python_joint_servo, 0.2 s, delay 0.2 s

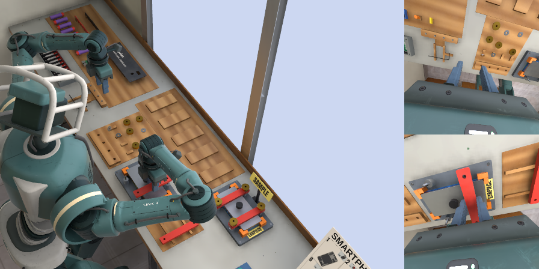R joints 107 33 -108 126 -83 75 -89, 329 -91 57, 0 0 -100, -1 -100 0, 23. L joints 94 73 -72 122 103 -107 51, 351 310 172, 1 0 -100, -1 -100 0, 40. Torso joints 369. Base. Camera -154 -991 1545, 39 51 -77, 84 -55 5
right.servo_j([1.862, 0.570, -1.886, 2.201, -1.456, 1.308, -1.559])
right.gripper.move(0.023)
left.servo_j([1.648, 1.280, -1.262, 2.137, 1.798, -1.873, 0.889])
left.gripper.move(0.040)
torso.move(0.369)
base.move(0.000, 0.000, 0.000)

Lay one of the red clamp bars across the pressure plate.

right.servo_j([1.842, 0.568, -1.899, 2.196, -1.476, 1.296, -1.560])
right.gripper.move(0.019)
